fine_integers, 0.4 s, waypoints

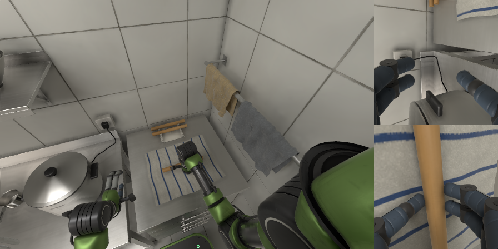R 507 -152 304, 53 0 -85, 85 0 53, 21, tips 0 -21 146, 12 17 147, -12 17 147. L 437 152 483, 88 -15 -46, -45 8 -89, 49, tips 0 34 145, 12 -33 147, -12 -33 147. Base. Head -20 48. Camera 106 -27 1111, 63 -23 -74, -34 -94 0
50667,-15169,30357,19061,19030,5454,2085,0,-2060,14579,1152,1734,14666,-1151,1736,14667,43658,15203,48316,-14313,17073,-10404,4939,0,3386,14525,1151,-3264,14669,-1151,-3264,14669,0,0,0,-3475,8384

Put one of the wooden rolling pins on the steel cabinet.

50901,-15181,30504,19062,19031,5452,2905,0,-2360,14579,1151,2260,14662,-1152,2262,14663,43669,15202,48310,-14314,17074,-10404,4954,0,3383,14510,1151,-3301,14674,-1152,-3301,14674,8,-2,0,-3475,8384
